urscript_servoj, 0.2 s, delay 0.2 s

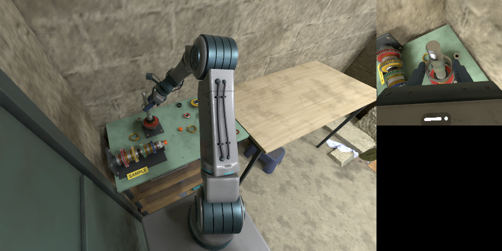R joints 23 38 18 97 49 46 69, 648 55 197, 27 66 -70, 92 -39 -1, 59. Torso joints 519. Camera -6 118 747, 60 -28 -75, -42 -91 0
servoj([0.4041, 0.6659, 0.3209, 1.6974, 0.8492, 0.8017, 1.1982])
rq_move(119)
set_torso([0.519])

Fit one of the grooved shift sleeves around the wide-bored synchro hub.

servoj([0.4232, 0.8040, 0.3469, 1.7195, 0.9042, 0.6901, 1.0486])
rq_move(142)
